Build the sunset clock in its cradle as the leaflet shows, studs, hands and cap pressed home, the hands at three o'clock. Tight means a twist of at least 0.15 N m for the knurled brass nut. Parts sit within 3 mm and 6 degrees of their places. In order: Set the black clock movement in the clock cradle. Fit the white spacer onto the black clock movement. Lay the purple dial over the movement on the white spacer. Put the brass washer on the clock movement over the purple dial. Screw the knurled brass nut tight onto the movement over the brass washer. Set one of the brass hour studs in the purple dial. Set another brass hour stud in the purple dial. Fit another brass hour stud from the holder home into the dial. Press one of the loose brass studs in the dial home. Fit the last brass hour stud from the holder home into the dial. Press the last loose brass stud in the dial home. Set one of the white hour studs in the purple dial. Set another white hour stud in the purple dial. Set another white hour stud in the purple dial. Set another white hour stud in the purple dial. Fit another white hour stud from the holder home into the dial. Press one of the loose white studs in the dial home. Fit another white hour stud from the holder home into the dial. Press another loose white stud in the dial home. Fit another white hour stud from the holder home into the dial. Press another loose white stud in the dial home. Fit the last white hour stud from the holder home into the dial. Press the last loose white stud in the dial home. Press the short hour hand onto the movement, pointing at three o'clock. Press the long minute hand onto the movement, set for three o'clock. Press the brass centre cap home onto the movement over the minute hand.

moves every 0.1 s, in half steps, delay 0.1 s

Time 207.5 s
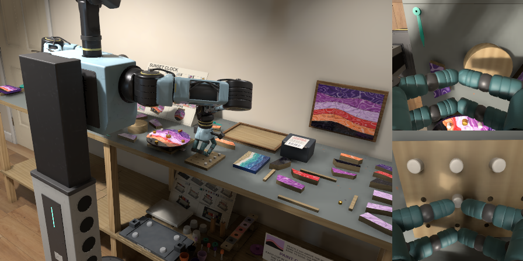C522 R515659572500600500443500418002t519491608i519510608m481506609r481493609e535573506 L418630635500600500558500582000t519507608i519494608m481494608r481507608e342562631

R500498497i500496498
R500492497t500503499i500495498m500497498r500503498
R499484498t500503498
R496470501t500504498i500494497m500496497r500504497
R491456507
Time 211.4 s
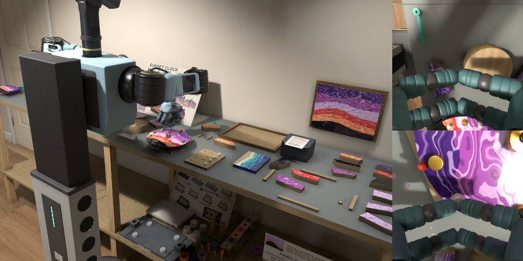C522 R473650625499600497424497435002t519492609i519510609m481506608r481494608e503576558 L417630635500600500558500582000t519507608i519494608m481494608r481507608e342562631

R500502497
R500502497
hold
R500502497
hold
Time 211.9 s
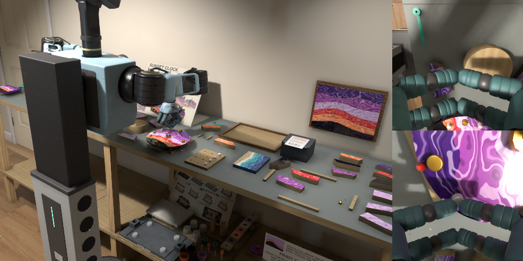C522 R473651625499600497424497435002t519492609i519510609m481506608r481494608e503577558 L417630635500600500558500582000t519507608i519494608m481494608r481507608e342562631

R500502497
R500504497
hold
R502504496
hold
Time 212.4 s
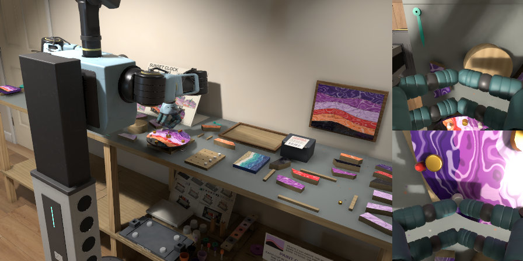C522 R473652625499600497424497435002t519492609i519510609m481506608r481494608e503577558 L417630635500600500558500582000t519507608i519494608m481494608r481507608e342562631

hold
R500498497t500502498i500494495m500497498r500502498
Rt500501500i500496497m500499500r500501500
hold
Ri500498498r500501499
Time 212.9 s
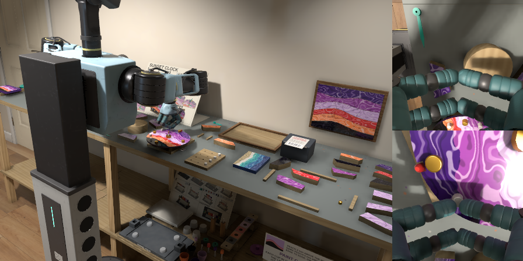C522 R473652625499600497424497435002t519491609i519509609m481506608r481493608e503577558 L417630635500600500558500582000t519507608i519494608m481494608r481507608e342562631

Rt500501499i500499500m500499499r500501499
R500496497t500498499i500502500m500501499r500499499
Rt500496499i500504500m500504499r500497499
R503490495t500494500i500507500m500508500r500493500
R509474488i500505500
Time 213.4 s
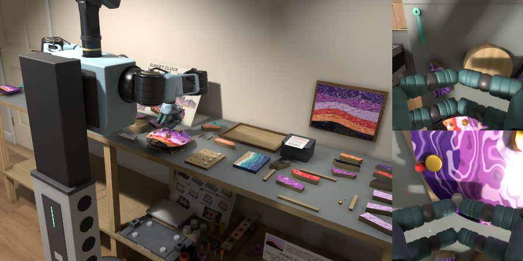C522 R473651625499600497424497435006t519489609i519511609m481508608r481491608e503577558 L417630635500600500558500582000t519507608i519494608m481494608r481507608e342562631

R523462474r500495501
R550464450
R577476429
R593492414500500500500e585478420
R596504409
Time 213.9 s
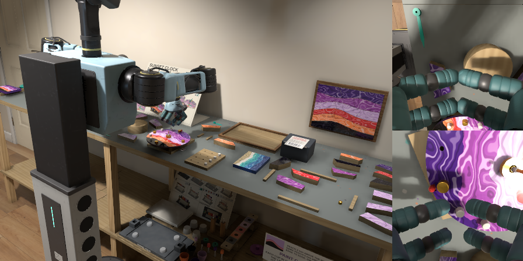C522 R483645617499600498424498435014t519485609i519515609m481514609r481485609e516572548 L417630635500600500558500582000t519507608i519494608m481494608r481507608e342562631

R597510406500500500500
R596510409
R598510408502500499500
R598512408
R598512408
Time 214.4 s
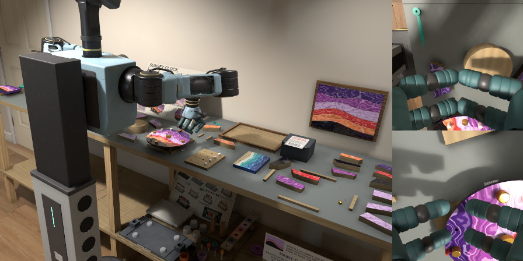C522 R505647597500600499424499435014t519485609i519515609m481514609r481485609e531570525 L417630635500600500558500582000t519507608i519494608m481494608r481507608e342562631

R596516409
R593522411500500500500
R582530423e512506422
R559540443e506506452
R534542466
